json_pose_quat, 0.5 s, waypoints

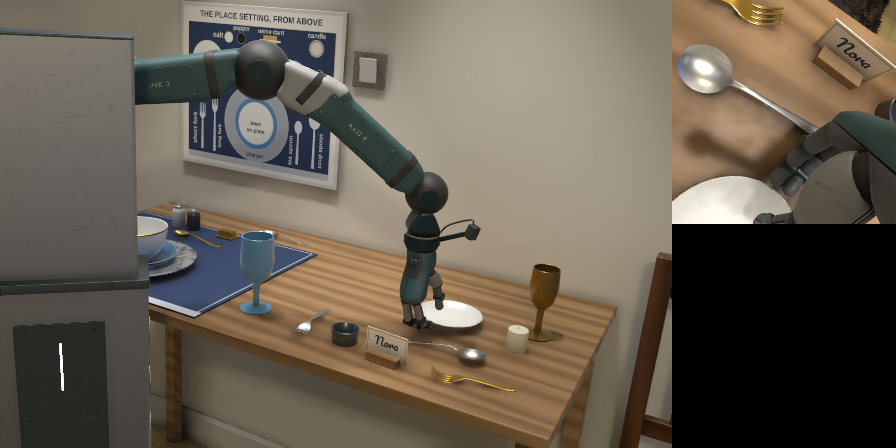R -90 -649 36, 30 -52 -80, -40 69 -60, 27, tips 15 26 124, 21 67 125, 4 68 125. Base. Camera -1247 -109 583, 92 -27 -29, -27 -96 6
{"arm": {"position": [-0.090, -0.649, 0.036], "rotation": [0.081, -0.243, 0.916, -0.307], "gripper": 0.027, "thumb": [0.015, 0.026, 0.124], "index": [0.021, 0.067, 0.125], "middle": [0.004, 0.068, 0.125]}, "base": [0.000, 0.000, 0.000]}

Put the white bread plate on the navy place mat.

{"arm": {"position": [-0.084, -0.659, 0.023], "rotation": [0.082, -0.247, 0.915, -0.307], "thumb": [0.015, 0.025, 0.124]}}
